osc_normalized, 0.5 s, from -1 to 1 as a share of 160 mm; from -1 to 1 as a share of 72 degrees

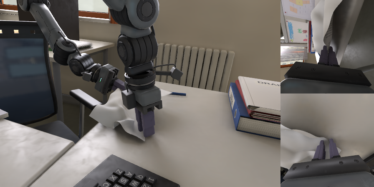R 548 -72 16, 15 13 -98, 63 -78 -1, 18. L 452 138 22, 93 -14 -34, -34 5 -94, 6. Base. Camera 608 -538 291, -16 92 -36, 98 20 7

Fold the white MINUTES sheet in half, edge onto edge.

[0.048, -0.086, 0.015, 0.004, -0.004, 0.001, 0.61, 0.000, 0.000, 0.000, 0.000, 0.000, 0.000, 1.00, 0.000, 0.000, 0.000]
